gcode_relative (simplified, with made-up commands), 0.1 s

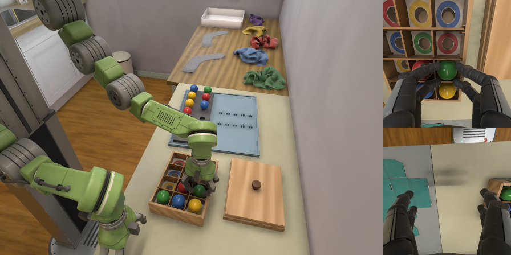R 459 -294 147, 0 0 -100, 0 100 0, 126, tips 18 -74 147, 18 74 147, -18 74 147, -18 -74 147. L 599 -38 82, -1 0 -100, 100 -6 -1, 27, tips 18 23 145, 18 -20 144, -18 -19 144, -18 20 144. Base. Camera 679 -495 784, -17 72 -67, 97 23 0

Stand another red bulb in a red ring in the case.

T2 G91 G1 X-0.6 Y1.9 Z6.1 A0.0 B0.0 C0.0 S41.0
